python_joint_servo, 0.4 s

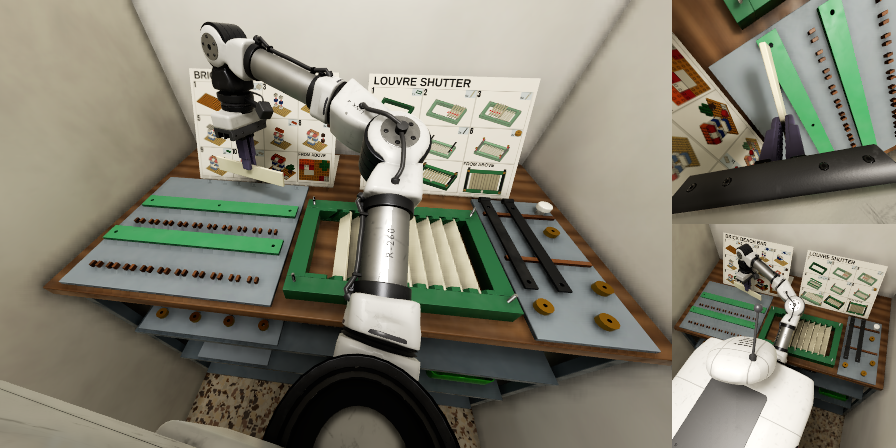R joints 5 112 -82 73 117 -105 -6, 680 333 945, -13 2 -99, -98 17 13, 6. Torso joints 447. Base. Camera 249 18 1240, 68 16 -72, 22 -97 0
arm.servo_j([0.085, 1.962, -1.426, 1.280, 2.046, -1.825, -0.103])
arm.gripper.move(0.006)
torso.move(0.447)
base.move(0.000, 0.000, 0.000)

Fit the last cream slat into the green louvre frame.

arm.servo_j([0.477, 1.912, -1.305, 1.611, 2.297, -1.701, 0.361])
arm.gripper.move(0.000)
torso.move(0.448)
